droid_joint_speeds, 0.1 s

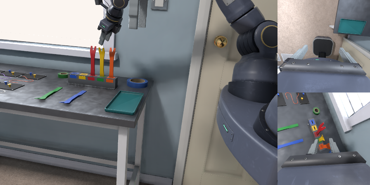R joints -14 43 -31 73 -34 38 25, 661 -379 235, 43 -43 -79, -29 -90 33, 38. L joints -38 29 -4 83 -15 80 39, 433 14 329, 0 0 -100, 0 -100 0, 110. Torso joints 506. Camera 325 588 344, 15 -93 -33, -98 -18 7

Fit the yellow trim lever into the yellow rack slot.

[0.25, -0.21, 0.32, 0.18, -0.03, -0.20, -0.81, 0.66, 0.00, 0.00, 0.00, 0.00, 0.00, 0.00, 0.00, 0.00, 0.000]
